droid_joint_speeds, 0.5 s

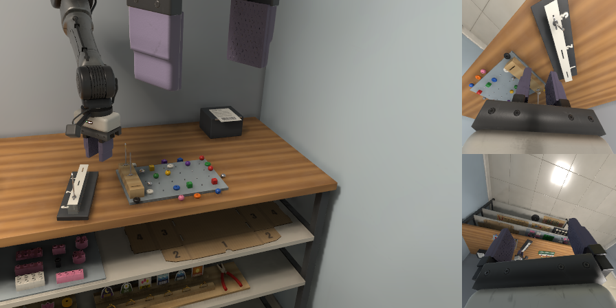R joints 76 21 -70 72 -107 99 -133, 632 -125 528, 0 0 -100, 0 -100 0, 94. L joints -48 13 -19 115 -6 -66 129, 43 186 133, 0 0 -100, -97 -24 0, 28. Torso joints 655. Base. Camera 855 -385 610, -54 73 -43, 78 62 8

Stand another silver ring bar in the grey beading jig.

[0.00, 0.00, 0.00, 0.00, 0.00, 0.00, 0.00, 0.00, 0.05, 0.40, -0.10, 0.00, 0.20, 0.08, -0.40, 0.70, 0.000, 0.000, 0.000, 0.000]
